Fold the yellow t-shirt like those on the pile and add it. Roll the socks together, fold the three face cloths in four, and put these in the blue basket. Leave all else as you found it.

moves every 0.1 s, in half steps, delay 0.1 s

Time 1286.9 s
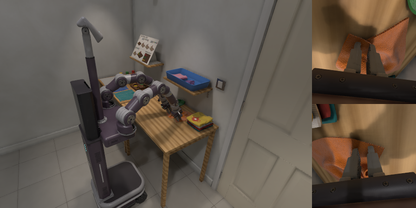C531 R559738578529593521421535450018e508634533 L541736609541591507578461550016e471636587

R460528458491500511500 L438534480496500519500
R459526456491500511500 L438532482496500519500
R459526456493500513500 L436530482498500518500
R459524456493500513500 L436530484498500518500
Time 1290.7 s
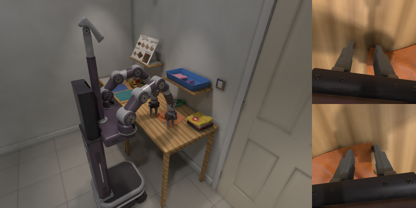C531 R538737557503600506414505449041e505623527 L500735601496600502592503540041e464622585

R498508498
L498502500
hold
hold
L498500498
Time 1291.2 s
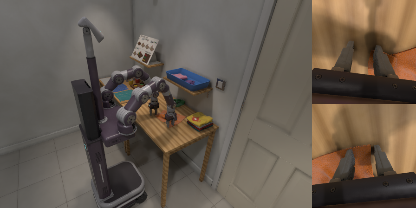C531 R537739556502600506414505449041e506624527 L500737601495600502593504538041e465624585

hold
hold
L498500498
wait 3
R498500498 L498500498
R498502498
R498502500 L498502500
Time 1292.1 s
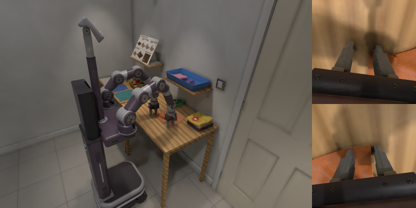C531 R537739556502600506414505449041e506624527 L500738600495600502592503538041e465624585

R498502500
R498504500
L498500498
R500504500 L495502494
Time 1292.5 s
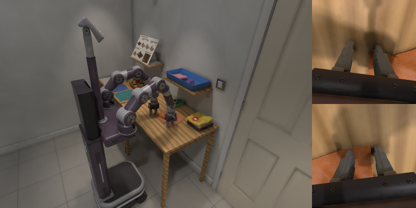C531 R537740556503600506414505449041e506625527 L500738601496600502592503538041e465624585

R500504500500500500497 L491502489
L489502487
R498502498500500502497 L489502487
L489502487
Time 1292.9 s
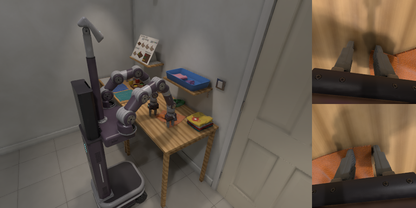C531 R537740557503600506414505449038e506625528 L498738599496600502592503538041e464623584

R498504498500500500496 L488500485
L488502485
R496502498498500500497 L489502487
L487500487
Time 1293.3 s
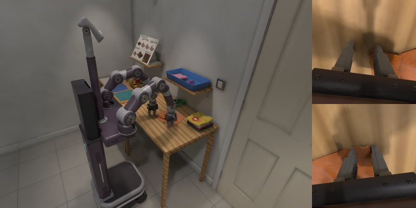C531 R538740557503600506414506449032e506625527 L496738596496600502592503538041e464622583

R496502498500500502497 L487502487
L488502485
R498504496500500502496 L488500485
L489502487
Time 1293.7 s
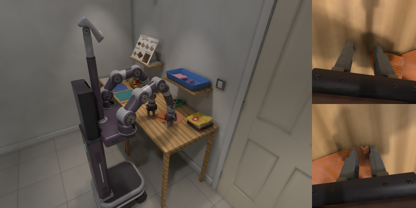C531 R537740557503600506414505449026e506625528 L494738594496600502592503538041e463621581

R498502498498500500497 L489502487
L488502485
R498504496500500502497 L488502485
L487500487
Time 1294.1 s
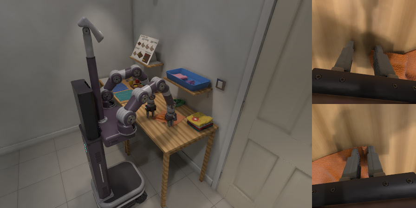C531 R538740557503600505414505449019e506625528 L493738591496600502592503538041e463620580

R496504498500500500496 L487502487
L489502487
R496502496498500502497 L489500487
L489502487
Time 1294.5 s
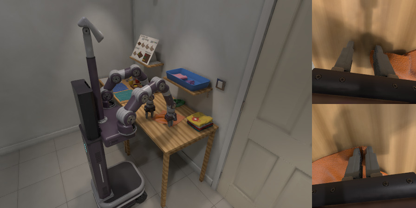C531 R538740557503600506414506449013e506625528 L490738588496600502592503538041e462619578

R498504498500500500495 L488502485
R498504498500500500495 L488502485
L489502487
R498504498
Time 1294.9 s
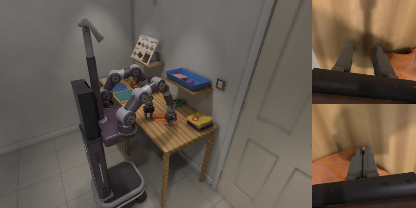C531 R537739557503600506414506449006e506625528 L488738585496600502592503538041e462618577

hold
R498504498500500502490
hold
R496506496
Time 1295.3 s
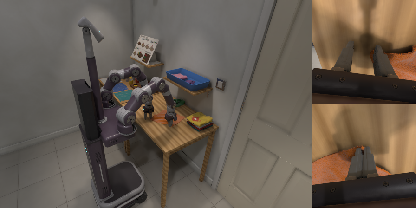C531 R538739557503600506414505449005e506624527 L488738585496600502592503538041e461618576

hold
hold
L498494498500498498500
L498488498
L502480500498496496500
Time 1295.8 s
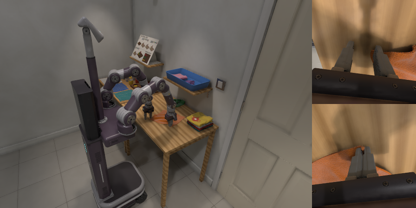C531 R538739557503600506414505449005e506624527 L488737585497600502592502539041e461618576

L510474503497494492500
L523480506497492492500
L533490507497492492500
L529506507499492492500
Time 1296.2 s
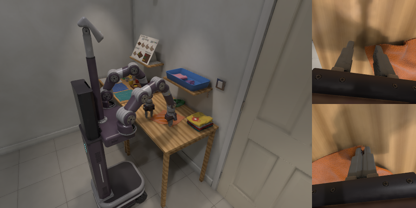C531 R538739557503600506414505449005e506624527 L491733585502600500590498543041e459615577

L519516504501494494500
L506520501
L502516500500500498500
L500508500
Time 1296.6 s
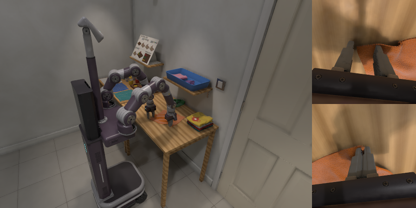C531 R538739557503600506414505449005e506624527 L495737586505600500589496546041e461618578

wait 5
L500498500
hold
hold
hold
